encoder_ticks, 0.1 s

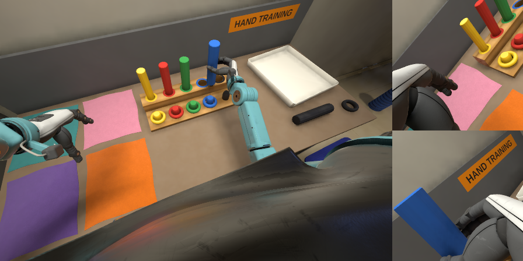R joints 10 2 12 97 20 -22 65, 598 -303 988, 83 52 -18, 53 -85 1, 35, tips 14 22 124, 21 71 125, 4 72 126. L joints 38 51 -36 139 42 -91 46, 399 197 1032, 0 0 -100, -97 26 0, 96, tips 15 12 123, 21 -106 124, 4 -106 125. Torso joints 371. Base. Head -22 61. Camera 108 -25 1410, 45 -18 -87, -38 -93 0
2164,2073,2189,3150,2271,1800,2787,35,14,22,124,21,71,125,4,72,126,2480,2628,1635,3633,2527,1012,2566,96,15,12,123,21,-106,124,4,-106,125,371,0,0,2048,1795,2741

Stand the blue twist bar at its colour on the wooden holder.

2213,2041,2184,3083,2246,1826,2777,20,20,53,114,20,50,119,4,60,121,2479,2629,1635,3634,2528,1012,2567,96,15,12,123,21,-106,124,4,-106,125,372,0,0,2048,1795,2741
